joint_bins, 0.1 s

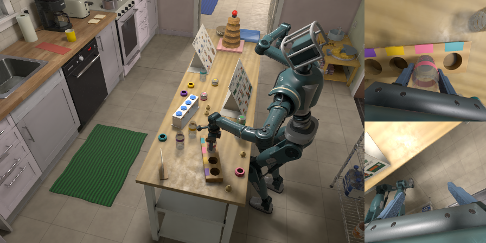R joints 103 -11 80 111 73 97 77, 304 -485 253, 0 0 -100, 0 -100 0, 110. L joints 82 98 -93 110 -93 79 -147, 321 492 84, 1 1 -100, 33 -94 0, 57. Torso joints 371. Base. Camera -170 1525 1297, 42 -61 -67, -83 -56 0

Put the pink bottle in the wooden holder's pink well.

128 128 128 128 128 128 128 255 128 128 128 128 128 128 128 157 128 128 128 128
